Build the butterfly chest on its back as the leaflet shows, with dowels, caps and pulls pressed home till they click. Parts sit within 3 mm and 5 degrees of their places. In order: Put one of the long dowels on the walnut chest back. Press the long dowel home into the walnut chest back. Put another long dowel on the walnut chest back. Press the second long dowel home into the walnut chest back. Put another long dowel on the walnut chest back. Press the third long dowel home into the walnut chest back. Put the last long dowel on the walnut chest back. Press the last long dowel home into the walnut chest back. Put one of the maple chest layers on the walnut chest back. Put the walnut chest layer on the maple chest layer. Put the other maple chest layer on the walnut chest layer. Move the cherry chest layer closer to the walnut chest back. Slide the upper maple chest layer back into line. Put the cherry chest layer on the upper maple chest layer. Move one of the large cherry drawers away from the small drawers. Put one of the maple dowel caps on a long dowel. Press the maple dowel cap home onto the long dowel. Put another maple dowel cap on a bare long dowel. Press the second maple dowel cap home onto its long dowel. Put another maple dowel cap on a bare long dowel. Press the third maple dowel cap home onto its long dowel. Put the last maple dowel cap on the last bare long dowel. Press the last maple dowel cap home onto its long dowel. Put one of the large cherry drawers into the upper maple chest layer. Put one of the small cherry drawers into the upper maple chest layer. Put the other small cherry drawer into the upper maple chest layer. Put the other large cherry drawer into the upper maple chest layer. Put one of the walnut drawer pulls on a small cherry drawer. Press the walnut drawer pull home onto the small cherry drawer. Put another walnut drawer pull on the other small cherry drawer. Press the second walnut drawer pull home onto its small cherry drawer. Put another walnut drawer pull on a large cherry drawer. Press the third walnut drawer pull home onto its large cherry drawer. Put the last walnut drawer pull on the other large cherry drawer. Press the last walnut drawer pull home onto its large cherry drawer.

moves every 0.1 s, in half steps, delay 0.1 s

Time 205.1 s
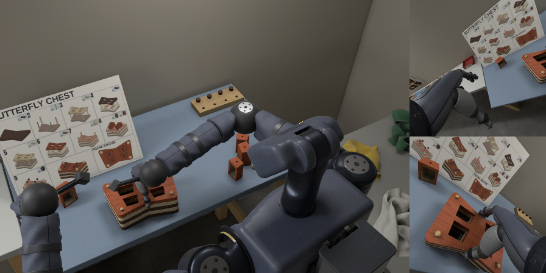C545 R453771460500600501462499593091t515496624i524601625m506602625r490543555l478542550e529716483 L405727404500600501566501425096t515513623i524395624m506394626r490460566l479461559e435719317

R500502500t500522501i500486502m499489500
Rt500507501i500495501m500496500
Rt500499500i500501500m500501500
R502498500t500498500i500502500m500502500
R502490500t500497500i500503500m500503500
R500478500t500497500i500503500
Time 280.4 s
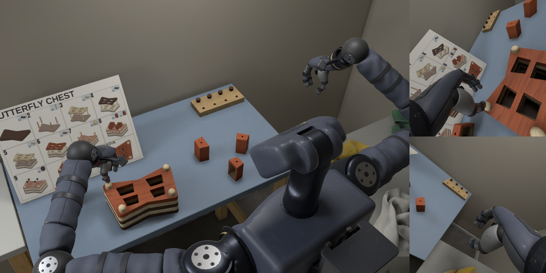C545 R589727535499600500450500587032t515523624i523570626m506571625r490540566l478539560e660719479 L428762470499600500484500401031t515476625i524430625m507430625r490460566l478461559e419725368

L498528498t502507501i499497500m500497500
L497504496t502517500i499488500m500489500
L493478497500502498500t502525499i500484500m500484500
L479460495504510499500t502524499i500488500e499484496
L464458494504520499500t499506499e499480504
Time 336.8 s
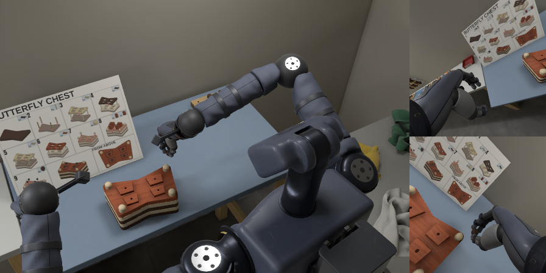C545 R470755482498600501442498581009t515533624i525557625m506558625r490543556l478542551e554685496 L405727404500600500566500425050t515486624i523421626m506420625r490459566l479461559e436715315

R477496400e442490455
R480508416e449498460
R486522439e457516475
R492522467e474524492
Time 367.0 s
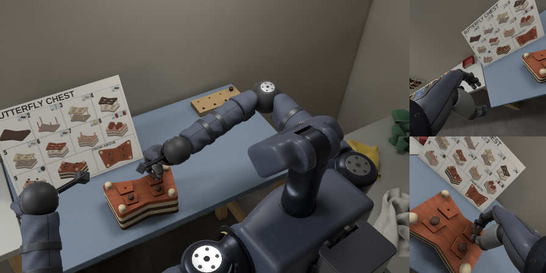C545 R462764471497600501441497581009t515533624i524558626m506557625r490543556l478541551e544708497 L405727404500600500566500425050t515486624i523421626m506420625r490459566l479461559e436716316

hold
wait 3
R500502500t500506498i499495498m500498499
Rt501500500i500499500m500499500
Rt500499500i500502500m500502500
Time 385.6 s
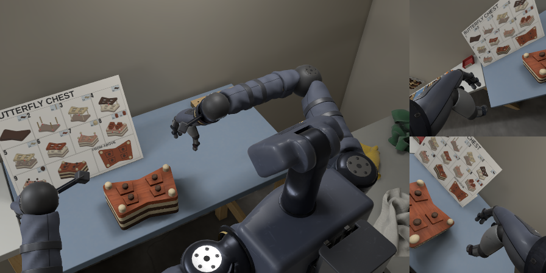C545 R491742491499600501432499573063t516508624i524585626m506586626r490540566l478539559e580703512 L405727404500600500566500425050t515486624i523421626m506420625r490459566l479460559e436716316

R601484546500508498500
R601484546500508498500
R601486546500506500500e616504493
R601486546500506500500
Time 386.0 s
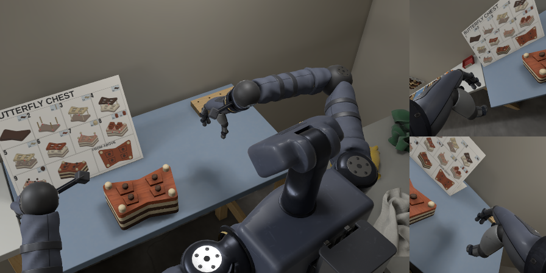C545 R513739501499600500435499576063t516508624i524585626m506586626r490540566l478539559e604705512 L405727404500600500566500425050t515486624i523421626m506420625r490459566l479460559e436716316

R601484546500508498500
R601482546500508498500
R599484546500506500500
R599484544500506500500
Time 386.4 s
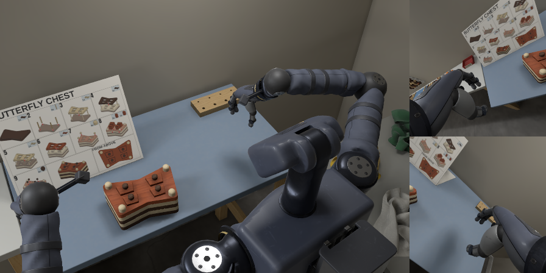C545 R535736511499600500440499580063t515508624i524585626m506586626r490540566l478539559e628708506 L405727404500600500566500425050t515486624i523421626m506420625r490459566l479461559e436716316

R601484544500506498500
R601484546500508498500
R599486546500508500500
R599484546500506500500
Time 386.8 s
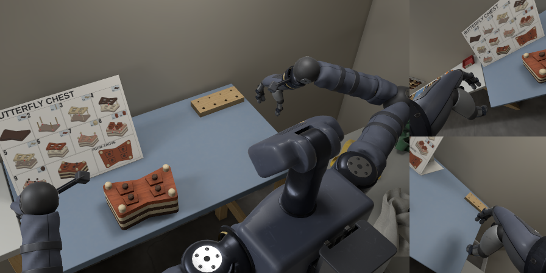C545 R557732520500600500444500583063t515508624i524585626m506586626r490540566l478539559e646713494 L405727404500600500566500425050t515486624i523421626m506420625r490459566l479460559e436716316

R599484546500506498500
R599484546500508498500
R597484545500508500500
R588486540500506500500
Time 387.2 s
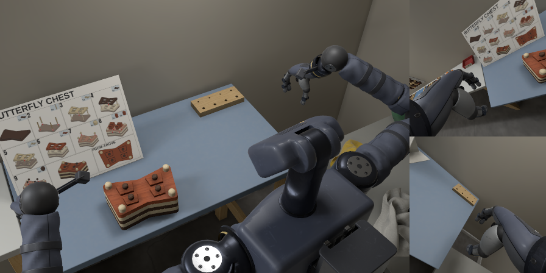C545 R578729530500600500448500585063t515508624i524585626m506586626r490540566l478539559e658716482 L405727404500600500566500425050t515486624i523421626m506420625r490459566l479460559e436716316

R572490533500504500500
R542494519
hold
hold
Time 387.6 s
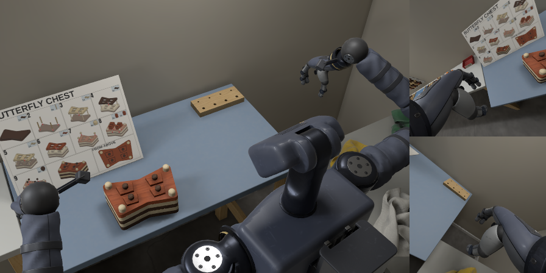C545 R588727535499600500450500586063t515508624i524585626m506586626r490540566l478539559e662717477 L405727404500600500566500425050t515486624i523421626m506420625r490459566l479460559e436716316

hold
hold
hold
hold
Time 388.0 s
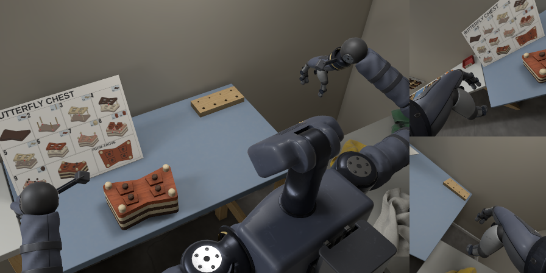C545 R588727535500600500450500586063t515508624i524585626m506586626r490540566l478539559e661717477 L405727404500600500566500425050t515486624i523421626m506420625r490459566l479461559e436716316

hold
hold
hold
hold
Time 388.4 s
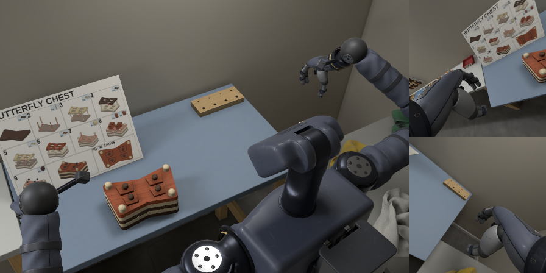C545 R588727535500600500450500586063t515508624i524585626m506586626r490540566l478539559e661717477 L405727404500600500566500425050t515486624i523421626m506420625r490459566l479460559e436716316

hold
hold
hold
hold
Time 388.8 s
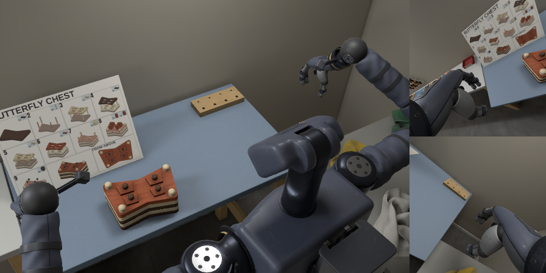C545 R588727535500600500450500586063t515508624i524585626m506586626r490540566l478539559e661717477 L405727404500600500566500425050t515486624i523421626m506420625r490459566l479460559e436716316

done
